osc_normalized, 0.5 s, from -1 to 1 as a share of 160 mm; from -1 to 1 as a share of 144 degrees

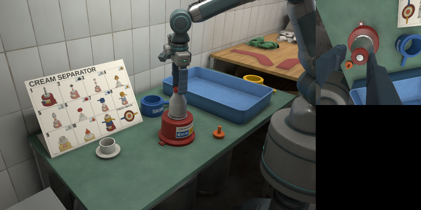R 494 296 223, 1 -1 -100, 76 -64 1, 50. Base. Camera 35 1102 637, 50 -73 -47, -83 -56 0

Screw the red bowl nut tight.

[0.028, 0.008, -0.003, -0.001, 0.000, 0.071, -0.11, 0.000, 0.000, 0.000]
